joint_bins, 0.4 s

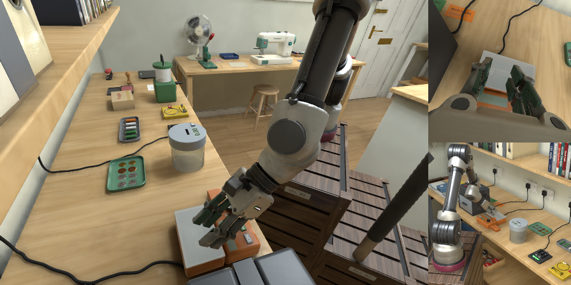R joints -85 34 109 95 -25 117, 407 508 76, 46 47 -75, 71 -70 -1, 41. Camera 293 750 480, 35 -75 -56, -89 -45 4

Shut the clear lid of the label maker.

130 103 133 166 126 84 176
